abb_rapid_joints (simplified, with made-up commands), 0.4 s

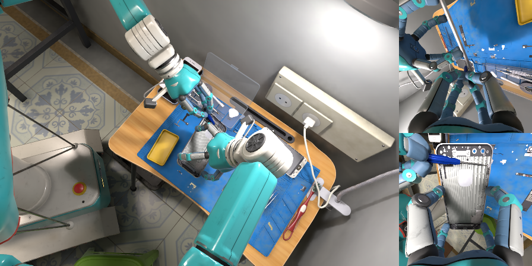R joints 105 52 -72 71 125 -90 134, 571 -143 129, -39 41 -82, -13 -91 -39, 96, tips 0 -55 124, 53 0 124, 0 54 123, -56 0 124. L joints 103 40 -65 100 -118 55 -119, 603 -55 161, 43 -58 -69, -74 22 -64, 4, tips 0 8 123, 9 0 123, 0 -8 123, -10 0 123. Torso joints 43. Base. Camera 474 -329 785, 15 33 -93, 95 -30 5
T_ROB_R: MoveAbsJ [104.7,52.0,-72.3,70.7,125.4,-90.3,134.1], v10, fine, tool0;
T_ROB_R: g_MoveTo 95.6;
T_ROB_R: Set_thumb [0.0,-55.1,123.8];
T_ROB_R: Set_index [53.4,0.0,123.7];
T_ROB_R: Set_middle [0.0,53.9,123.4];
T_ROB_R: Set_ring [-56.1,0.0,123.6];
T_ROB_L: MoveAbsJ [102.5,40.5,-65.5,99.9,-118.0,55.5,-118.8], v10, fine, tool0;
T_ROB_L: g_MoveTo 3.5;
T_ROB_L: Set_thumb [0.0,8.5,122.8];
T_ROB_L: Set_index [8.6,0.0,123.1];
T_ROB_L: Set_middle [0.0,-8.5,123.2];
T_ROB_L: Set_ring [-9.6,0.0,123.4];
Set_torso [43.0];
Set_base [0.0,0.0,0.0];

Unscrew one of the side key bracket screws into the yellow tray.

T_ROB_R: MoveAbsJ [104.7,52.0,-72.2,70.8,125.4,-90.2,133.8], v10, fine, tool0;
T_ROB_R: g_MoveTo 80.6;
T_ROB_R: Set_thumb [0.0,-39.3,123.6];
T_ROB_R: Set_index [26.4,0.0,120.6];
T_ROB_R: Set_middle [0.0,24.9,120.4];
T_ROB_R: Set_ring [-27.2,0.0,121.6];
T_ROB_L: MoveAbsJ [96.1,36.0,-55.2,98.1,-119.4,64.1,-70.7], v150, fine, tool0;
T_ROB_L: g_MoveTo 0.0;
T_ROB_L: Set_thumb [-1.0,-2.6,115.7];
T_ROB_L: Set_index [-7.4,2.0,113.1];
T_ROB_L: Set_middle [-2.0,7.5,113.2];
T_ROB_L: Set_ring [8.4,2.0,112.5];
